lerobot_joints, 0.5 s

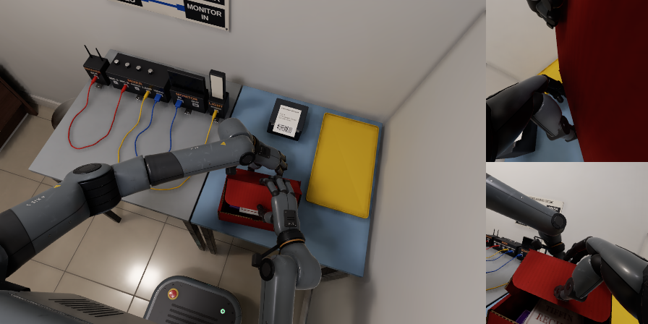R joints -29 13 -13 131 43 -29 -12, 464 -141 197, 46 51 -73, 82 8 57, 56, tips 17 11 123, 27 83 125, 6 83 124, -16 83 121. L joints 50 7 -58 58 65 -48 -35, 584 -124 76, 4 1 -100, -19 98 0, 65, tips 17 -6 124, 27 -87 125, 6 -88 125, -16 -88 121. Torso joints 772. Base. Camera 196 -134 950, 41 9 -91, 30 -95 4
{"right_j1.pos": -29.1, "right_j2.pos": 13.5, "right_j3.pos": -13.3, "right_j4.pos": 130.9, "right_j5.pos": 42.5, "right_j6.pos": -28.9, "right_j7.pos": -12.4, "right_grip.pos": 58, "right_thumb_x.pos": 17.5, "right_thumb_y.pos": 11.0, "right_thumb_z.pos": 123.4, "right_index_x.pos": 26.8, "right_index_y.pos": 82.8, "right_index_z.pos": 124.6, "right_middle_x.pos": 5.6, "right_middle_y.pos": 83.3, "right_middle_z.pos": 124.4, "right_ring_x.pos": -15.8, "right_ring_y.pos": 82.8, "right_ring_z.pos": 121.2, "left_j1.pos": 50.3, "left_j2.pos": 6.9, "left_j3.pos": -57.9, "left_j4.pos": 57.8, "left_j5.pos": 65.1, "left_j6.pos": -48.2, "left_j7.pos": -34.9, "left_grip.pos": 67, "left_thumb_x.pos": 16.9, "left_thumb_y.pos": -6.3, "left_thumb_z.pos": 123.6, "left_index_x.pos": 27.3, "left_index_y.pos": -87.4, "left_index_z.pos": 125.1, "left_middle_x.pos": 5.6, "left_middle_y.pos": -87.6, "left_middle_z.pos": 124.8, "left_ring_x.pos": -16.2, "left_ring_y.pos": -87.8, "left_ring_z.pos": 121.3, "t1.pos": 772.2, "forward.pos": 0.0, "left.pos": 0.0, "turn_left.pos": 0.0}

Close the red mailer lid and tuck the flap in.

{"right_j1.pos": -27.1, "right_j2.pos": 13.9, "right_j3.pos": -13.5, "right_j4.pos": 125.0, "right_j5.pos": 40.4, "right_j6.pos": -33.3, "right_j7.pos": -7.2, "right_grip.pos": 59, "right_thumb_x.pos": 17.0, "right_thumb_y.pos": 10.1, "right_thumb_z.pos": 123.3, "right_index_x.pos": 26.5, "right_index_y.pos": 82.4, "right_index_z.pos": 124.6, "right_middle_x.pos": 5.6, "right_middle_y.pos": 83.3, "right_middle_z.pos": 124.3, "right_ring_x.pos": -15.9, "right_ring_y.pos": 82.9, "right_ring_z.pos": 121.2, "left_j1.pos": 50.4, "left_j2.pos": 6.8, "left_j3.pos": -57.9, "left_j4.pos": 57.7, "left_j5.pos": 65.3, "left_j6.pos": -48.3, "left_j7.pos": -35.0, "left_grip.pos": 67, "left_thumb_x.pos": 17.1, "left_thumb_y.pos": -6.5, "left_thumb_z.pos": 123.6, "left_index_x.pos": 27.2, "left_index_y.pos": -87.2, "left_index_z.pos": 124.1, "left_middle_x.pos": 5.6, "left_middle_y.pos": -87.8, "left_middle_z.pos": 124.8, "left_ring_x.pos": -16.0, "left_ring_y.pos": -88.1, "left_ring_z.pos": 121.3, "t1.pos": 771.7, "forward.pos": -0.1, "left.pos": 0.0, "turn_left.pos": 0.0}
